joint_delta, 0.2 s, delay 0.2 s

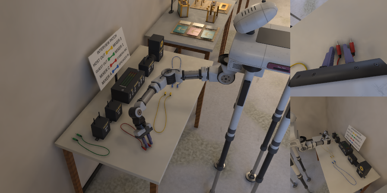R joints -8 81 -95 73 112 -77 -82, 562 475 15, -47 18 -87, 35 94 0, 26. Torso joints 641. Base. Camera 138 1508 1361, 30 -70 -65, -92 -40 0

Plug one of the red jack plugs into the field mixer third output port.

R500499500500499501500474 B500500500
